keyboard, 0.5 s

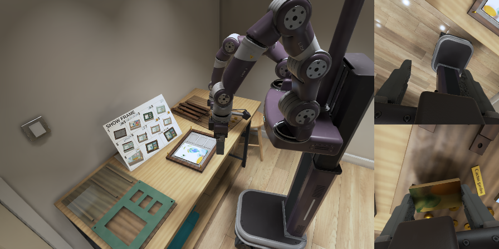R 116 790 1140, 0 100 0, 16 0 99, 74. L 83 549 589, -2 100 0, 18 0 98, 78. Base. Camera 870, -6 60 80, 100 9 0

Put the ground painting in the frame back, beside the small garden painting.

R> a14 r5 s57 q42 x8
